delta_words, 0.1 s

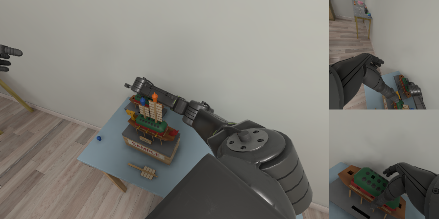R -115 555 610, -19 98 9, 43 0 90, 78, tips 13 -6 105, 20 84 106, 5 84 105, -9 34 55, -18 32 50. L -314 127 264, 54 58 61, 84 -33 -42, 81, tips 13 10 103, 18 -89 104, 3 -90 105, -11 -90 102, -24 -88 86. Base. Head -42 47. Camera 668, 0 74 68, 100 0 0

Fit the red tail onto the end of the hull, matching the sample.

R right 3 up 24 near 1 open 1t500499500i500500500m500500500r500500500l501500499 L right 0 tipaway 0 B500500500
